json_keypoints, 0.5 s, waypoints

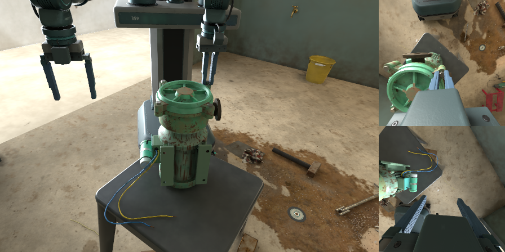R 722 -372 800, 0 0 -100, 0 -100 0, 80. L 659 9 800, -1 0 -100, 0 100 0, 12. Camera 1332 -195 1106, -80 18 -57, 19 98 5
{"right": {"points": [722.6, -372.1, 919.9, 722.3, -322.0, 800.0, 722.3, -422.0, 799.9]}, "left": {"points": [660.2, 8.7, 920.3, 659.0, 24.4, 800.3, 659.1, -7.4, 800.3]}}

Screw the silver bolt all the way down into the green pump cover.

{"right": {"points": [721.9, -371.9, 921.0, 721.7, -321.8, 801.0, 721.8, -421.8, 801.0]}, "left": {"points": [660.0, 9.1, 920.7, 658.9, 32.4, 800.7, 659.1, -14.4, 800.7]}}
